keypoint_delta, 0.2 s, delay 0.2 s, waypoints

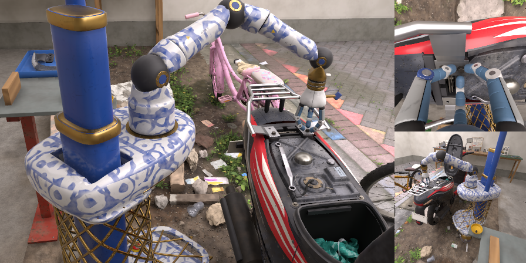R 411 650 1219, -1 100 0, -33 0 -95, 19, tips 0 -18 146, 16 8 146, -14 8 145. Base. Camera 705, 1 49 87, 100 -3 0

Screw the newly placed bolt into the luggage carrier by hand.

R500499499479499506521499495t500500500i500501500m499501501 B500500500
